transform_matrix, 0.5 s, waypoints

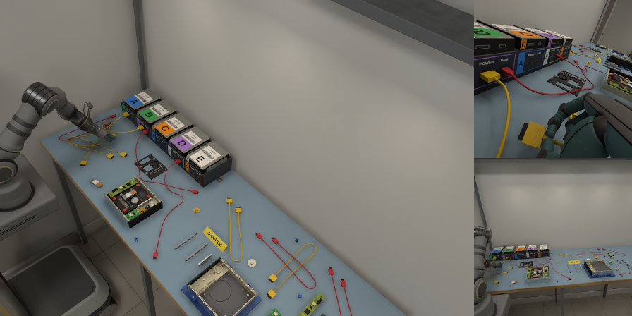R 504 91 25, 48 3 -88, 14 -99 4, 0, tips 16 30 91, 18 42 92, 6 37 55. Base. Camera -26 -1078 1203, 54 45 -72, 71 -70 10
matrix: 0.866 0.140 0.481 0.504 0.143 -0.989 0.029 0.091 0.480 0.043 -0.876 0.025; gripper: 0.000; thumb: 0.016 0.030 0.091; index: 0.018 0.042 0.092; middle: 0.006 0.037 0.055
base: 0.000 0.000 0.000

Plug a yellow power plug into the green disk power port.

matrix: 0.866 0.140 0.481 0.496 0.143 -0.989 0.029 0.092 0.480 0.043 -0.876 0.006; thumb: 0.015 0.035 0.089; index: 0.018 0.037 0.089
